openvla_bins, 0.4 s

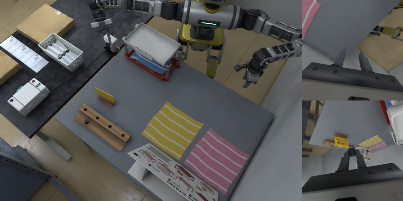R -240 -313 1281, 23 92 31, 95 -28 13, 21. L 480 -96 1192, 1 45 89, 16 -88 44, 41. Base. Camera 1236, -1 -45 -89

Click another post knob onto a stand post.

144 95 146 128 105 84 1 128 128 128 128 128 128 94 128 128 128
